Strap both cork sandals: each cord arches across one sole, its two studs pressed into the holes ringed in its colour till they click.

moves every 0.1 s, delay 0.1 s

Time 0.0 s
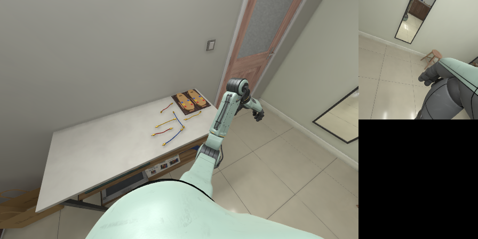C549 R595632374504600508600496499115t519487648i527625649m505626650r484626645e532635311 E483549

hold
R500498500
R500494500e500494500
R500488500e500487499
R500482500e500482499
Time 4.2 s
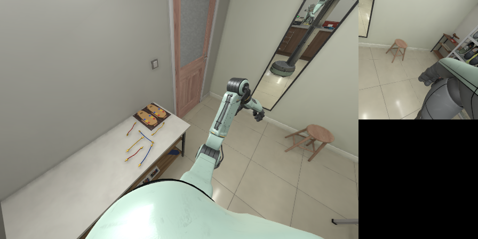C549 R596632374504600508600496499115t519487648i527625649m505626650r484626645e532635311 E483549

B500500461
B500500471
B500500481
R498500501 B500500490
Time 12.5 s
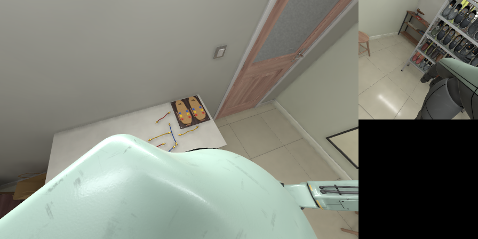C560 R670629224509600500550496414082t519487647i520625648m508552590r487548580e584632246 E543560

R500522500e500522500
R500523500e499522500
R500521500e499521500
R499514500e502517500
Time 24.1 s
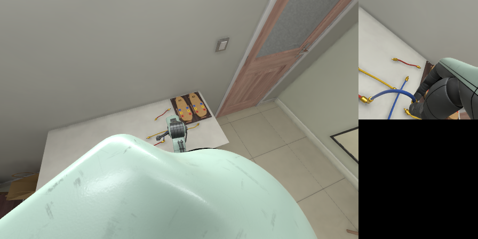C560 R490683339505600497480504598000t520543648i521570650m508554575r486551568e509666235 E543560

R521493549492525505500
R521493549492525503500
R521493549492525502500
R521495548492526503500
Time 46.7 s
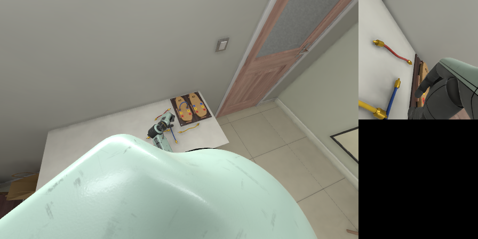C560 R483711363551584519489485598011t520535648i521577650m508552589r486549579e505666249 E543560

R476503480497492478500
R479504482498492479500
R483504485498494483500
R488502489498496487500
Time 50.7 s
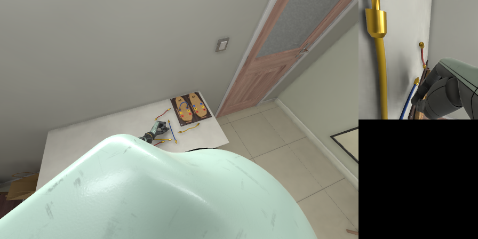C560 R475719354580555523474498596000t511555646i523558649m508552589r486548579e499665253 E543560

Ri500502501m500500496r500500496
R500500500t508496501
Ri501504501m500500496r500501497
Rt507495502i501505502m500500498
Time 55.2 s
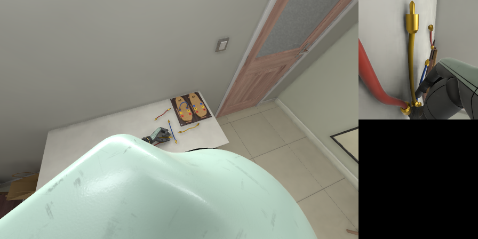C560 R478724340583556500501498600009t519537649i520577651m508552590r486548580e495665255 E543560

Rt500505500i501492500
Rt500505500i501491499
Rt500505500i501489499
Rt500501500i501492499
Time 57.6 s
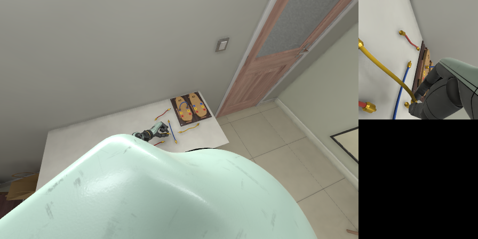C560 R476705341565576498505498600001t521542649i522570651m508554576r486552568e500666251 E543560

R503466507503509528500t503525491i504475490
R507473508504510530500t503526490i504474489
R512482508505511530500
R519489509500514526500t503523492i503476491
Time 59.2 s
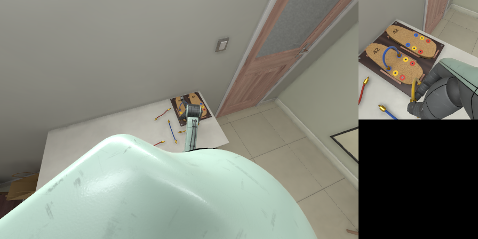C560 R505689362440579514576551540000t524543649i522570651m508554576r486552567e509665260 E543560

R514502522505532505500t500525490i504473489
R513502525505531506500
R512503527506530508500
R511504530507530510500
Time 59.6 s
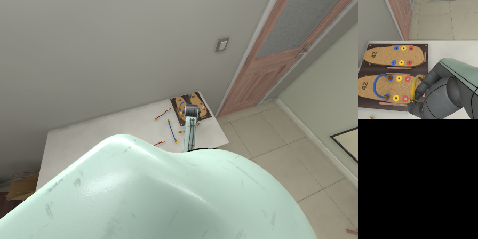C560 R512689374448571548582557505000t523543648i524570651m508554576r486552567e509665261 E543560

R509506534509528509500
R499512533507523504500
R482525523501512492500
R471534514494503481500
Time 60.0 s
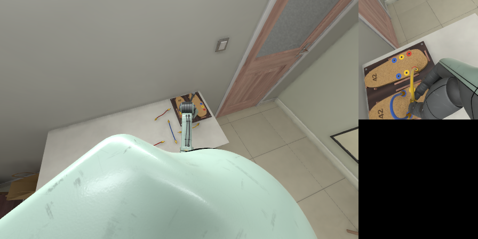C560 R514694389465561571574564482000t522543648i524570651m508554576r486552567e508664267 E543560

R472531508490500474500
R479523504489500471500
R486515502489500471500
R491510502489500474500
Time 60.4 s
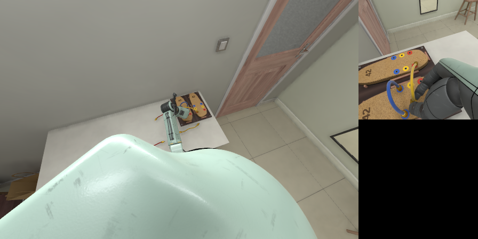C560 R505707392494579561593527475000t521544648i524570651m508554576r486552567e500661277 E543560

R494506501491500479500
R496503501494500485500
Rt503519493i501477491
R500500499499500499500t503512496i500484494
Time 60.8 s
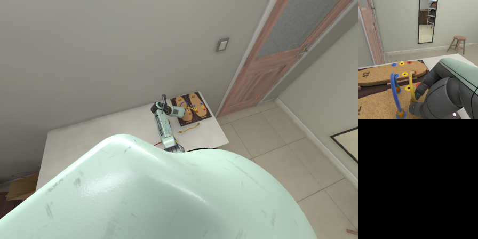C560 R503710392517584551596497473000t521544648i524570651m508554576r486552567e492656286 E543560

R501500499t503511497i501486496
Rt502512497i502487496
Rt500513496
R500501500500500501500t500515495i502485495
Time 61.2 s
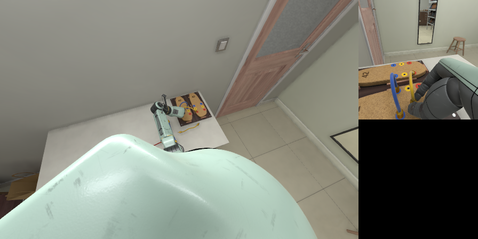C560 R503710392517584551596497473001t522542649i521570651m508554576r486552567e492656287 E543560

R500502498500500504500
R500504497500500505500
R500504498500500503500
R500505499
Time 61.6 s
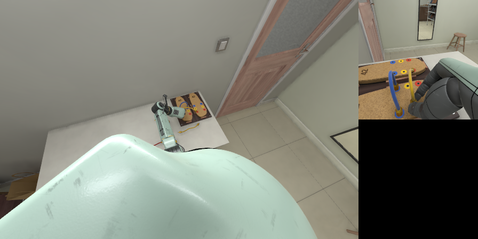C560 R503711391513585551596502473000t522542649i521570651m508554576r486552567e493656286 E543560

R500505500
R500505500
R500506500t500517495i503482494r500500501
R500507499t500519493i504479492
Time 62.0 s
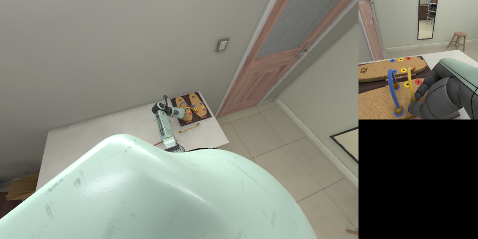C560 R503712391513585551596502473000t522543649i521570651m508554576r486552567e493656286 E543560

Rt500522492i504476491
R500505500t500524491i505473489
Rt500526489i506471487
Rt500528488i506469486
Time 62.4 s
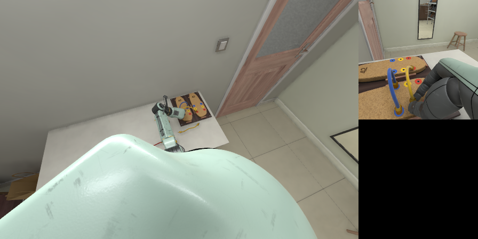C560 R503713391513585552596502473000t523544648i521569651m508554576r486552568e493656286 E543560

hold
R500506500
R500509500
R500513500
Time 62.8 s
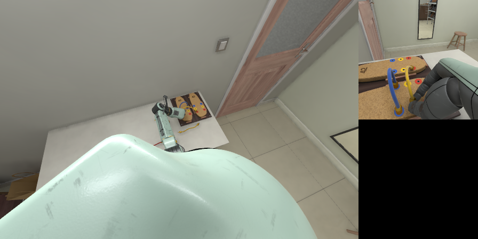C560 R503713392513585552596502473000t523545648i521569651m508554576r486552568e493656287 E543560

R499516499t498527489
R500508502t501521491
R500508501t497493502i499504501m500499503r500499502
Rt498497502i500501501m500498514r500496512
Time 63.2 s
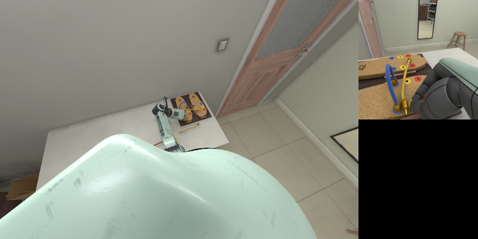C560 R503716392513585551596502473000t522550647i523562649m508554576r486552568e493656287 E543560

R500508501499500501500t497499502i500500502
hold
Rt497502501
Rt498505498i501493498m500500499
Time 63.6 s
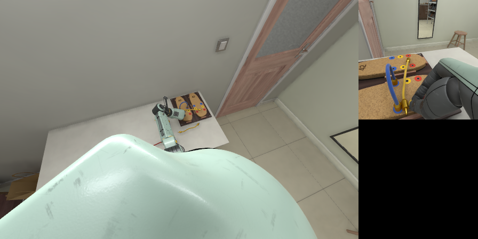C560 R503716392512585552596502473000t522549649i523563650m508552589r486548579e493656287 E543560

R501506500t499516493i503481492m500500497r500500497
R501503500t501526488i505471487m500500496r500500496
R500501500t500522491i504477490m500500498r500500498
Rt499506496i501495497m500500501r500500501
Rt498490500i498513501m500500503r500500503
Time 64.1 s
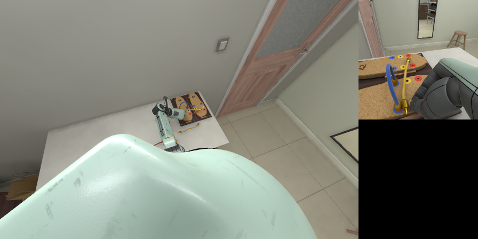C560 R503716391512585551596502473000t522549648i523562650m508552586r486548576e493656286 E543560

Rt498485501i498512500m500500503r500500503
Ri498514500
Rt499491501i498513500
Rt499497500i498512501
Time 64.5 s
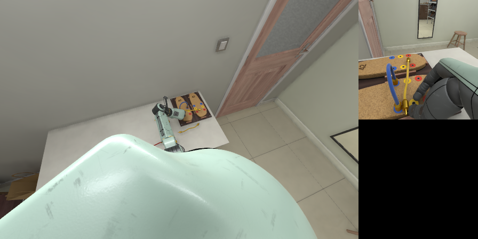C560 R502716391512585551596502473005t520537649i522570649m508552589r486548580e493656286 E543560

Ri498510501
R501497499i498509501
R501492499i498508501
R501487501i499501501
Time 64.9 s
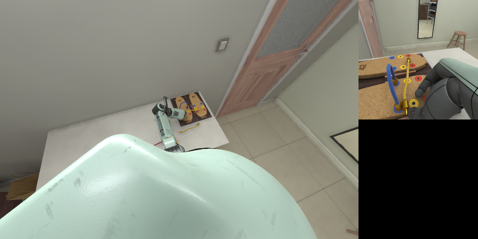C560 R503715391512585551596502473013t519534649i520581650m508552589r486548580e493656286 E543560

R500485500i500495500
R500489500t500501500i501494500
R500496500
hold
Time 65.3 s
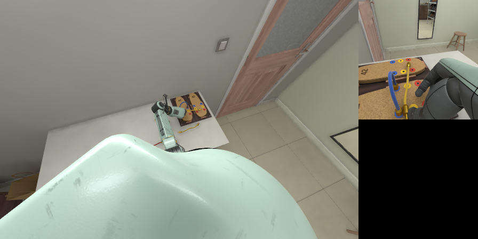C560 R503710391512585551596502473013t519534649i520580650m508552589r486548580e493656286 E543560

hold
R500488500498496497500
R501477501496492494500
R508483503493486491500
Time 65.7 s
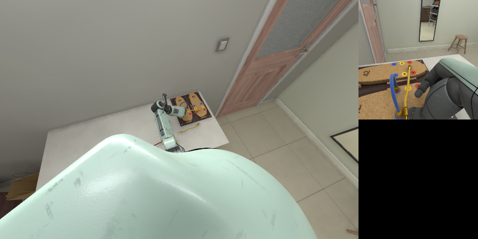C560 R503706391513586550597499477011t519535649i521578650m508552589r486548580e493657285 E543560

R517495505490482488500
R523501506489480486500
R524501507489480485500
R523501506488480485500
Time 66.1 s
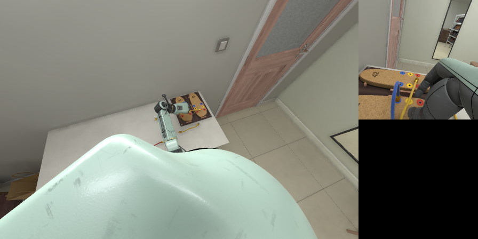C560 R511704393517590540598479506011t519535649i521578650m508552589r486548580e496658282 E543560

R519500505488480486500
R517500504488481486500
R515500505488481485500
R514501505488481485500
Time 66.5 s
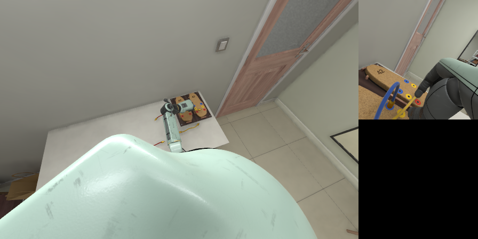C560 R519704395527592528584463540011t519535649i521578650m508552589r486548580e499660279 E543560

R514501504488481485500
R513501504487481485500
R512501503487481485500
R511501503487482485500
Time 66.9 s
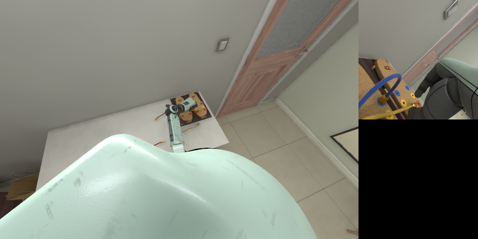C560 R526704396541589520558458569011t519535649i521578650m508552589r486548580e502661277 E543560

R511502503487482485500
R511502503487482484500
R510502502486483484500
R510501502486483484500
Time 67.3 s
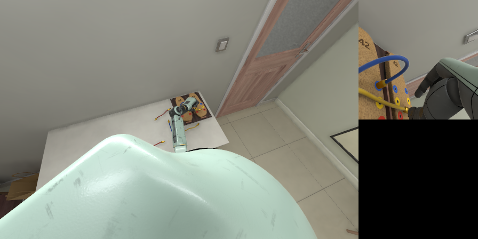C560 R532704397557581515527464590011t519535649i521578650m508552589r486548580e504662275 E543560

R510501503486483484500
R509502502486484484500
R508502502487485485500
R507501501490487488500
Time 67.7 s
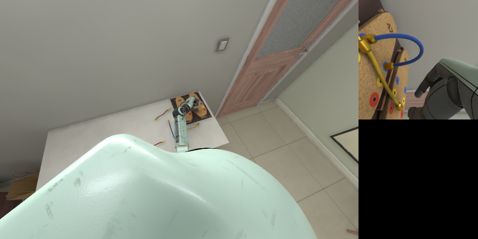C560 R536705399572568515496482598011t519535649i521578650m508552589r486548580e505662274 E543560

R505501501492491491500
R503501500496495495500
hold
R500500499500500500500
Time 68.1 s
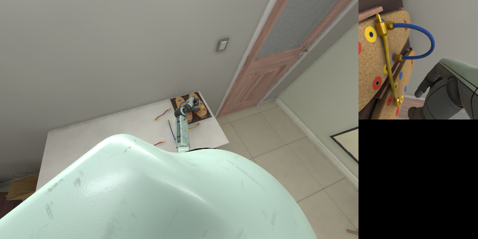C560 R538705399578561518483493598011t519535649i521578650m508552589r486548580e506662274 E543560

hold
R500502500
R501512501503501498500
R501522502505502496500
R501524502504501497500
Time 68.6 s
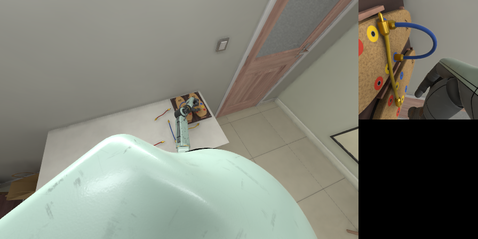C560 R539707399578559518484492598011t519535649i521578650m508552589r486548580e506662274 E543560

R503520502
R504514501501500500500
R504509501
hold
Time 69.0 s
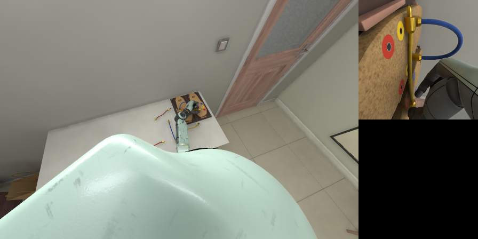C560 R540715400580556520484488598011t519535649i521578650m508552589r486548580e506661276 E543560

R501503500
R501502500i500498500
Rt502503500i500495500
Rt503503500i501495500
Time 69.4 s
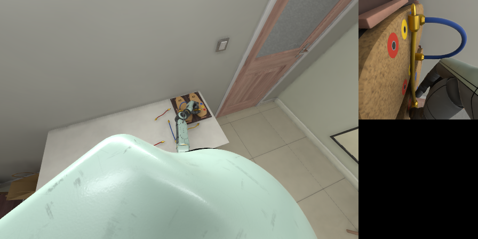C560 R540716401580556520484488598011t517535648i521578650m508552589r486548580e506661277 E543560

Rt503504500i501494500
Rt503504500i501495500
Rt502504500i500495500
Rt502505500i500495500
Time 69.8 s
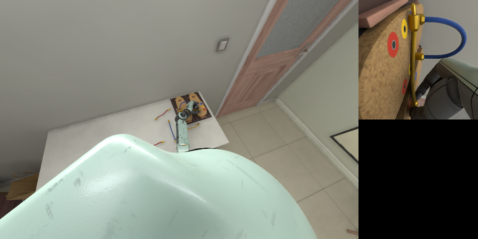C560 R540716400580556519484488598005t517537648i522571650m508552589r486548580e506661277 E543560

Rt503505500i500499500
Rt503505499i501494498
Rt504514496i502486495m500500497r500501497
Rt505522492i504478491m500500496r500500496
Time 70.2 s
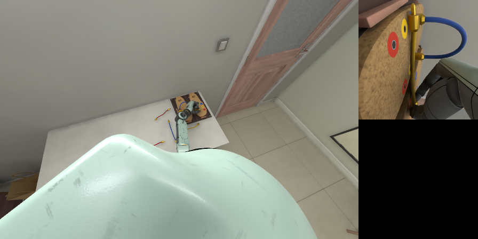C560 R540716400580556520484488598003t517539649i522569651m508552589r486548580e506661277 E543560

Rt505524491i504477490m500500496
Rt505524492i504476490m500500496r500500497
R500498500m500500496r500500497
R500495499m500500496r500500497
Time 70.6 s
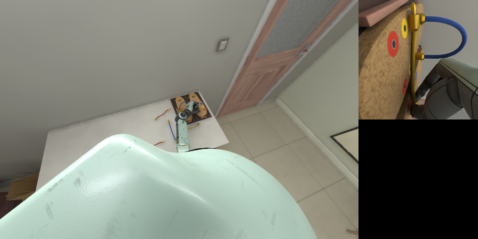C560 R541716401580556520484488598000t517541648i523567650m508552584r486548575e506661277 E543560

R499495498t507522492m500500496r500501497
R499492499t511519493i495477489m500500496r500501497
R499492500t513515495i493480491m500500497r500501497
R500496499t515508498i495487494m500501497r500501497
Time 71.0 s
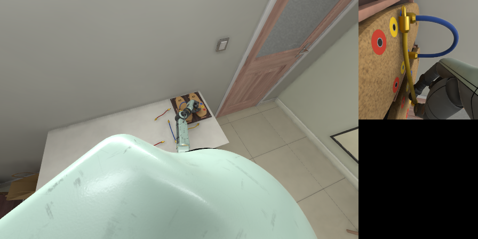C560 R541712400580556520484488598000t511546646i529565650m508552579r486549571e506661275 E543560

Rt514508499i495490496r500501497
Ri492491496m500501498r500501498
Ri499489496r500502499
Rt503513496i501491497
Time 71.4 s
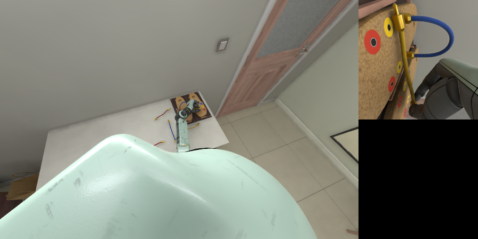C560 R541712400580556520484488598002t521539649i522567650m508553576r486551568e506661275 E543560

Rt497508498i501493498
Rt497509497i501492497
Rt496497502i499504502m500499514r500496512
Rt498500501i500501502
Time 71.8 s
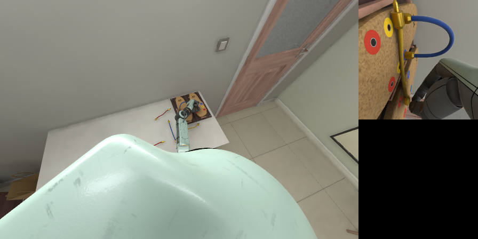C560 R541711400580556520484488598000t522546648i523561649m508554575r486552567e506661275 E543560

R499495500499500502500t498503501
R498485500497501507500t499505500r500500503
R499486500498501507500t500505498i501495498
R499494500t501514495i502485495m500500497r500501498
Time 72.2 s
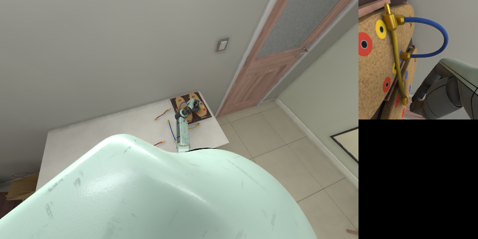C560 R540709400578561518485489598000t520547649i523563651m508553589r486548579e506661275 E543560

Rt501506498i501493498m500500496r500500496
Rt500504499i500496499
Rt500502499i500499499r500500499
Rt500496500i498510502m500500502r500500502
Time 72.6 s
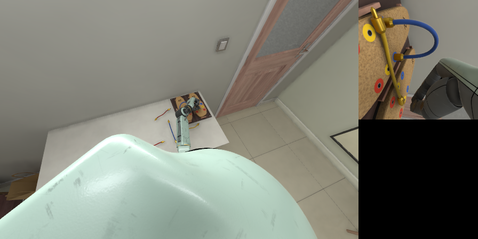C560 R540707400576563518486489598000t519547649i523561650m508553585r486548576e507662275 E543560

Rt500489500i498515501m500500504r500500503
Rt500489500i498517501r500500503
Ri499512499
Ri500505499
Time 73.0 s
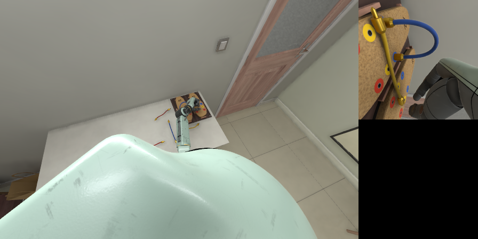C560 R540707400576563518486489598006t519538649i521573651m508553589r486548579e507662275 E543560

Rt501499500i500501499
hold
R501503501498497499500
R501509502494491498500
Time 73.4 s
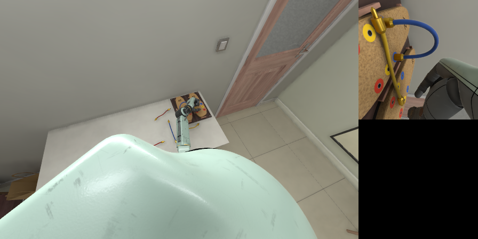C560 R540707400576563518486489598012t519534649i521577650m508553589r486548580e507662275 E543560

R501514503493490498500
R502516502495493498500
R501515501497496499500
R500512500
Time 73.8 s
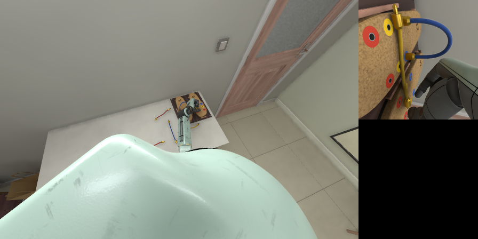C560 R540713401576562521474498597012t520534649i521577650m508553589r486549580e508661276 E543560

R500507500
hold
hold
Rt500503500i500499501
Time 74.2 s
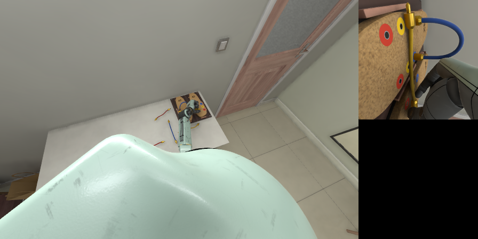C560 R540716402576562522473499596012t520534649i521577650m508553589r486549580e508661277 E543560

Rt500506500i500496501
Ri500495500
R500501499t500505500i501493500
Rt500505500i501492500
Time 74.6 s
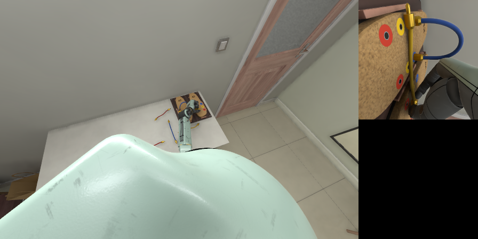C560 R540716402576562522473499596005t520539649i521575651m508553589r486548580e508661276 E543560

Rt500505500i501492499
Rt500501500i501493499
Rt501509497i503486496m500500499r500500499
Rt502519493i504478492m500500496r500500496
